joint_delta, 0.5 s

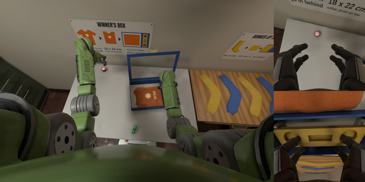R joints -6 5 13 74 123 110 141, 504 -248 53, 6 -36 -93, 99 14 1, 101, tips 18 -56 146, 18 62 146, -18 49 147, -18 -50 147. L joints 13 -3 63 47 149 102 -123, 617 321 225, 36 7 -93, 20 -98 0, 64, tips 18 40 147, 18 -40 146, -18 -40 147, -18 40 147. Torso joints 842. Base. Camera 95 5 867, 44 3 -90, 7 -100 0

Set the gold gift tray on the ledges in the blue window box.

R501505495492504493505486t500504501i500494501m500502499r500497499 L499503499498499500501501t500499500i500500500m500500500r500500500 B500500500
